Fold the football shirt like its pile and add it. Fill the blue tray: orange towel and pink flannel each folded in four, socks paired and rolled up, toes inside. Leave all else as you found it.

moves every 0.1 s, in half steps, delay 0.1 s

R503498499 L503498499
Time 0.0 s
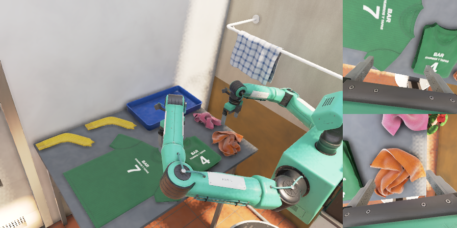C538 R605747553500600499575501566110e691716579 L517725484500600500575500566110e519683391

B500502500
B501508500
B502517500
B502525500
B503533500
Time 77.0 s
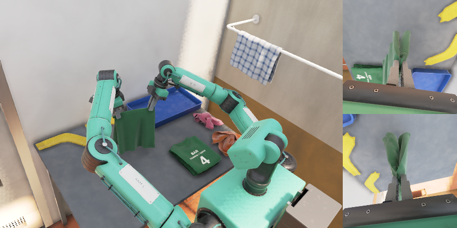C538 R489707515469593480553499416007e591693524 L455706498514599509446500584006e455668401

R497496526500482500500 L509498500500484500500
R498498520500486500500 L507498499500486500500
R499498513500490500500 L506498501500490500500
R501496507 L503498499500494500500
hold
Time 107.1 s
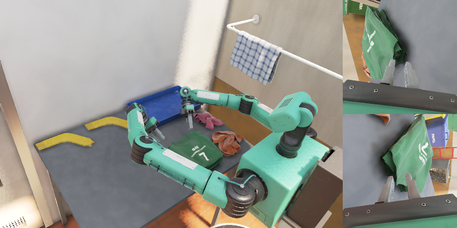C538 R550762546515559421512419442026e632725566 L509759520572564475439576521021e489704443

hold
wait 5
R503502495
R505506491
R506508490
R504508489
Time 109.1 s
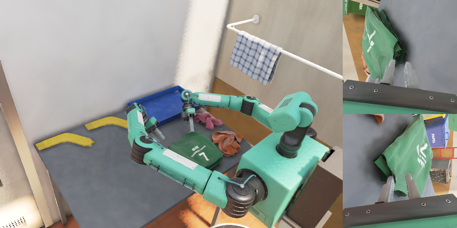C538 R551763539516559421511419442026e634726566 L509759520572564475439576521021e489704443

R502496492
R501498494
R503498495
hold
hold
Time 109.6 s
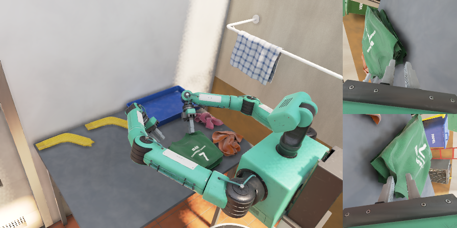C538 R551763538516559421511419442026e635726567 L509759520572564475439576521021e489704443

R501498498
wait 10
R501498498508500502500
R502500497514500503500
R502500497520502505500
R502500497527500506500
R499500497528500507500
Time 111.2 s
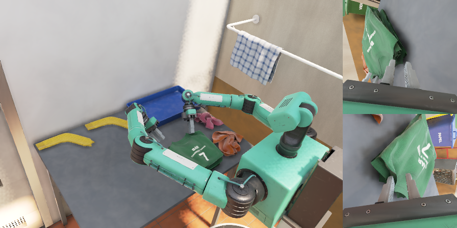C538 R551763538514567427512425435026e636724568 L509759520572564475439576521021e489704443

R500502496528500507500
R502502497527500506500
R501500498527500506500
R501502498529500505500
R502502497529500505500
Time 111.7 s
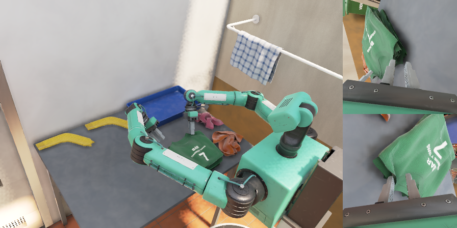C538 R551764537509586449517448416026e639716570 L509759520572564475439576521021e489704443

R502502497528500504500
R501504498527500506500
R501502498525500505500
R504502498523502504500
R501502498519500504500
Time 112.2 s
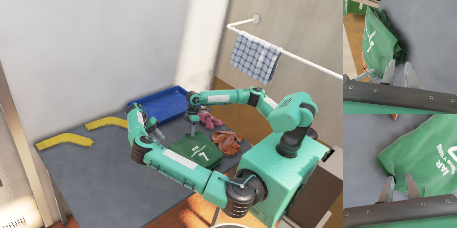C538 R551765537506595470519470407026e640712570 L509759520572564475439576521021e489704444

R501500498512500502500
hold
hold
hold
R502502501500500500490
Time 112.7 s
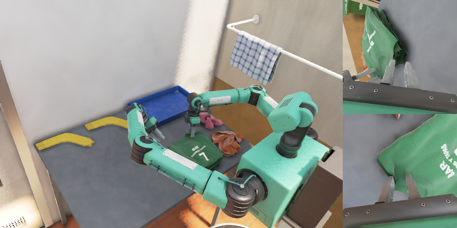C538 R551765537504598480519479404026e640710570 L509759520572564475439576521021e489704444

R501506503
hold
hold
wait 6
R502498501500500500485
R501500503
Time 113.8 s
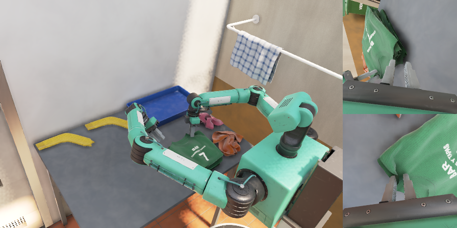C538 R551766537504598480519479404016e640711570 L509759520572564475439576521021e489704444

R501500503
hold
hold
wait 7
R501492498496500500500
R501486498491500500500
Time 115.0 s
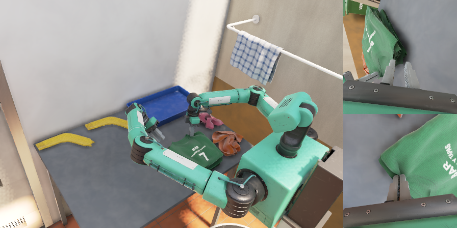C538 R551766538504598479519479404002e640711570 L509759520572564475439576521021e489704444

R501480498486500497500
R500478496481500496500
R500476496481500496500
R499476497481500496500
R499480497485498498500
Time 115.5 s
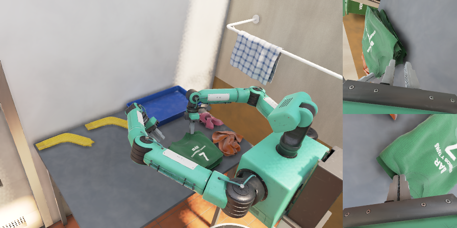C538 R551762538506594466518466408002e640712570 L509759520572564475439576521021e489704444

R499486497489498499500
hold
hold
hold
R501490494500502500500
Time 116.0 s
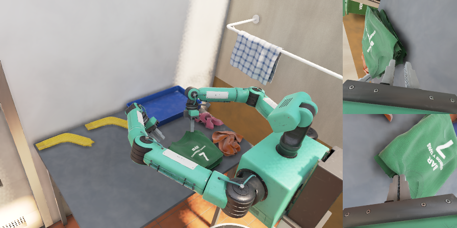C538 R551759537508591459518458411002e639712570 L509759520572564475439576521021e489704443

R500480491
R501470487503502499500
R500466484504502500500
R499466481503502502500
R498468478503504502500
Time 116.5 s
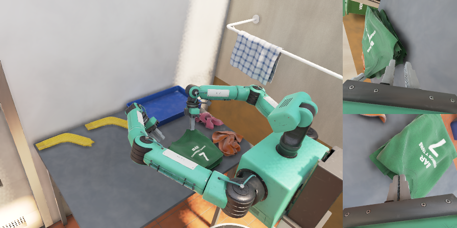C538 R550753535507592461516460410002e638709570 L509759520572564475439576521021e489704443

R498470478503504499500e489478499
R499472477503502499500
R500474475504502500500
R499476474506504501500
R499476474506504501500
